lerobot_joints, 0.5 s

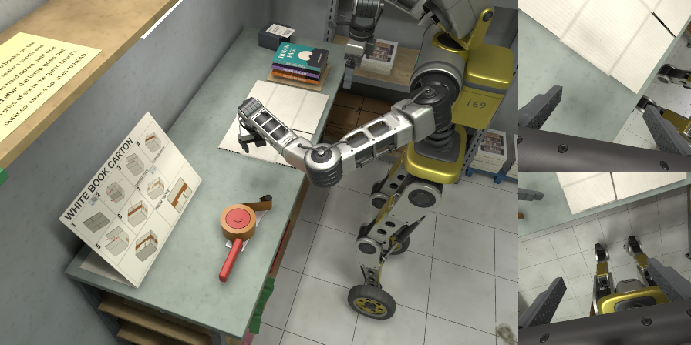R joints 109 4 -78 106 -68 97 -75, 274 55 361, 0 0 -100, 0 -100 0, 110. L joints 68 49 -75 84 95 -79 -32, 481 221 134, -7 -34 -94, -89 -41 22, 110. Torso joints 475. Base. Camera 128 1109 1082, 26 -61 -75, -92 -39 0
{"right_j1.pos": 109.1, "right_j2.pos": 4.3, "right_j3.pos": -78.4, "right_j4.pos": 106.3, "right_j5.pos": -68.0, "right_j6.pos": 96.6, "right_j7.pos": -74.8, "right_grip.pos": 100, "left_j1.pos": 67.6, "left_j2.pos": 49.1, "left_j3.pos": -75.2, "left_j4.pos": 84.0, "left_j5.pos": 95.1, "left_j6.pos": -78.8, "left_j7.pos": -32.5, "left_grip.pos": 100, "t1.pos": 475.0, "forward.pos": 0.0, "left.pos": 0.0, "turn_left.pos": 0.0}

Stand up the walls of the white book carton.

{"right_j1.pos": 109.0, "right_j2.pos": 4.4, "right_j3.pos": -78.5, "right_j4.pos": 106.4, "right_j5.pos": -68.0, "right_j6.pos": 96.5, "right_j7.pos": -74.8, "right_grip.pos": 100, "left_j1.pos": 79.5, "left_j2.pos": 38.4, "left_j3.pos": -90.9, "left_j4.pos": 78.6, "left_j5.pos": 91.6, "left_j6.pos": -76.1, "left_j7.pos": -43.1, "left_grip.pos": 100, "t1.pos": 475.9, "forward.pos": 0.0, "left.pos": 0.0, "turn_left.pos": 0.0}
